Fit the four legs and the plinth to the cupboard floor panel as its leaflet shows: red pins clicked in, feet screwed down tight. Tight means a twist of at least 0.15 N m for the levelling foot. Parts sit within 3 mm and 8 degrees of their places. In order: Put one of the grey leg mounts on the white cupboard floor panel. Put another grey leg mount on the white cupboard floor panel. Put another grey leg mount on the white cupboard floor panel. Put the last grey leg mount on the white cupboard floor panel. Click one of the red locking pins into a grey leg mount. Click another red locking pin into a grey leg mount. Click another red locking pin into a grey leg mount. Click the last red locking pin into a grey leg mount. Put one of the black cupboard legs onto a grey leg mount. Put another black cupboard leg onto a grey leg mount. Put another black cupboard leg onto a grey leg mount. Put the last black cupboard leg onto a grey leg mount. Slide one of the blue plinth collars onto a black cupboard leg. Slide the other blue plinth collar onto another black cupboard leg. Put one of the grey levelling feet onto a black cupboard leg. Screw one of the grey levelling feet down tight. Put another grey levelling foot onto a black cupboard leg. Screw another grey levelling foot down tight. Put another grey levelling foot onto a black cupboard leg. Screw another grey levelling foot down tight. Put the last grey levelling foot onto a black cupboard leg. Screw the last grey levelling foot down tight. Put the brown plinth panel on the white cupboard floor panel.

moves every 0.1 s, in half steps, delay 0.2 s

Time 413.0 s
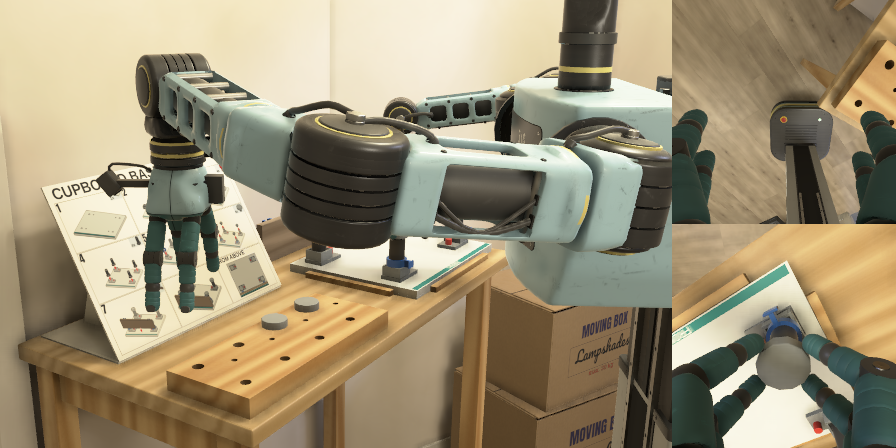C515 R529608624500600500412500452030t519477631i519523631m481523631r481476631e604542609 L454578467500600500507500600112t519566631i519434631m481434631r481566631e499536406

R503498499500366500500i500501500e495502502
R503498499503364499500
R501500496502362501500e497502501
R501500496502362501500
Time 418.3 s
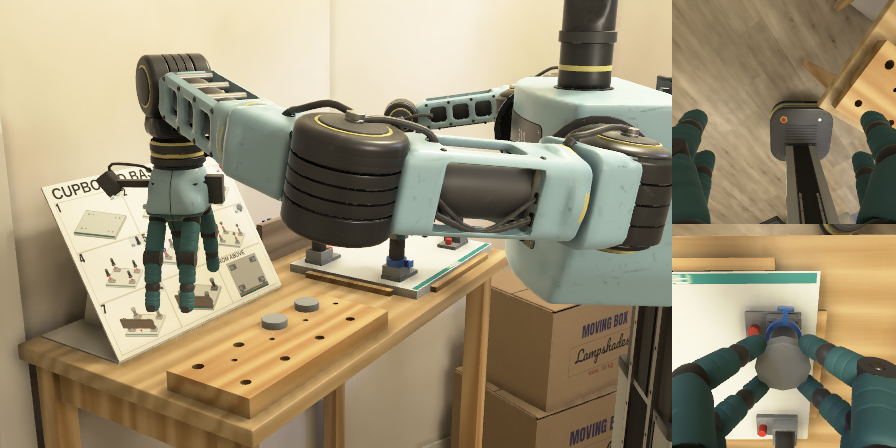C515 R529609624499600501437500422022t519480630i519519630m481518631r481480630e604542609 L454578467500600500507500600112t519566631i519434631m481434631r481566631e499535406

R503498499
hold
hold
hold
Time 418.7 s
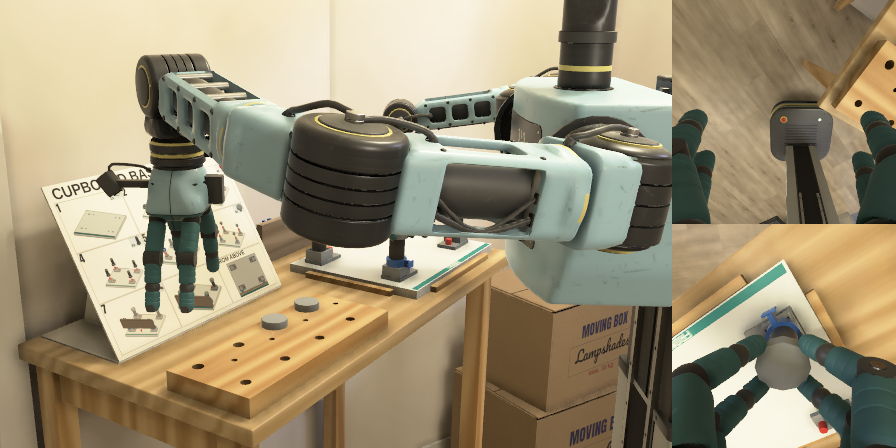C515 R529609624500600501409500459022t519480630i519519630m481518631r481480630e603542609 L454578467500600500507500600112t519566631i519434631m481434631r481566631e499535406

hold
R501498496500498500500t500508497i500486495m500486495r500514495
R501498496500496500500t500503500i500495499m500495499r500505499
R503498497500492500500t500499500i500501500m500501500r500499500
R503498497500480500500t500497500i500503500m500503500r500497500
R503498499500442500500t500495500i500505500m500505500r500496500
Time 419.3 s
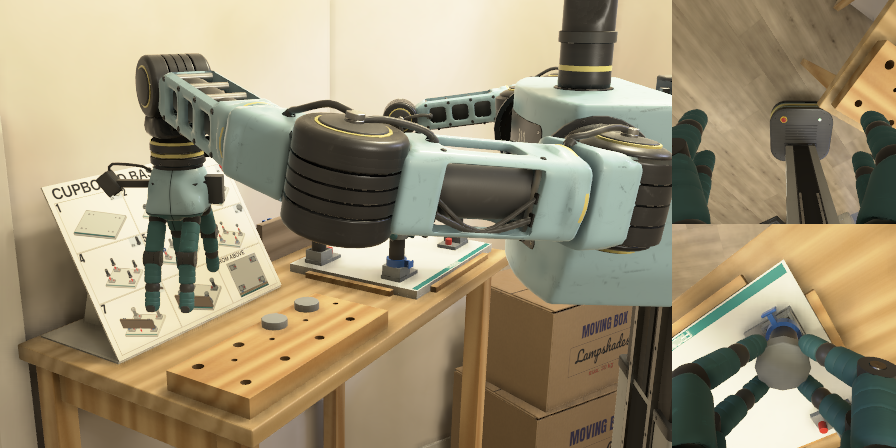C515 R529609624500600501409500458023t519480630i519519631m481518631r481480630e603542609 L454578467500600500507500600112t519566631i519434631m481434631r481566631e499535406

R501498498500402500500r500496500e495502502
R501498498500376500500
R501498498500366500500t500500499r500499500
R503498499500364500500t499500500i500502500m500503500r500499500e497500501
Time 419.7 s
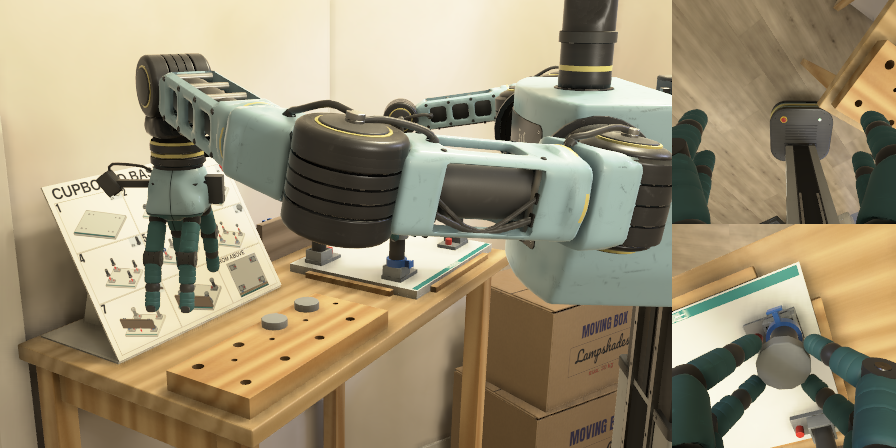C515 R529609624500600500426500433032t519475630i519523631m481523631r481476631e603542609 L454578467500600500507500600112t519566631i519434631m481434631r481566631e499535406

R503498497501362498500t500499500i500502500r500499500
R503498497503362499500t500499501i500502500r500498500e497504501
R501498498502362501500t500499501
R501498498500362500500i500501500m500501500
